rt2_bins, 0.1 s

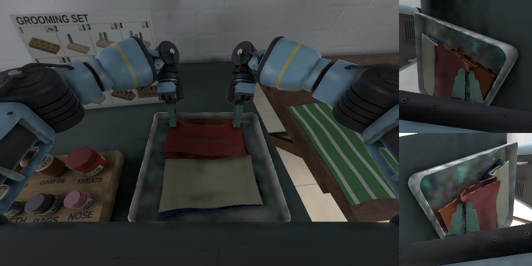R 508 -125 38, -71 11 -69, -70 1 72, 5. L 510 88 39, -72 -10 -69, 69 0 -72, 5. Base. Head 0 54. Camera 220 0 386, 58 0 -81, 0 -100 0

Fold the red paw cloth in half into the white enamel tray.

0 128 128 128 128 128 128 245 128 128 128 128 128 128 244 128 128 128 128 128
